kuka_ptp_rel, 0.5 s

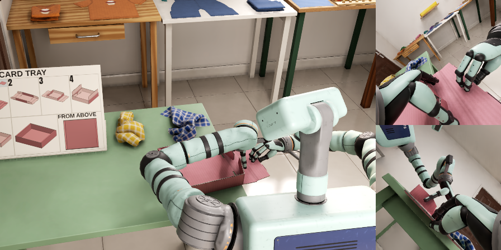R joints 90 43 -97 55 -135 -88 -95, 586 -48 6, -15 77 -62, -12 60 79, 3, tips 13 31 104, 18 46 105, 4 48 106. L joints 86 37 -61 104 76 -110 129, 583 14 28, 3 -17 -98, -98 -20 0, 81, tips 12 10 103, 17 -86 105, 4 -90 106. Torso joints 125. Base. Camera -542 397 972, 81 -15 -57, -16 -99 3

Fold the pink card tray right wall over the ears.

R: GRIP(0.0)
L: PTP_REL {A1 -3.16, A2 6.06, A3 1.22, A4 5.65, A5 -0.18, A6 1.31, A7 -1.20}
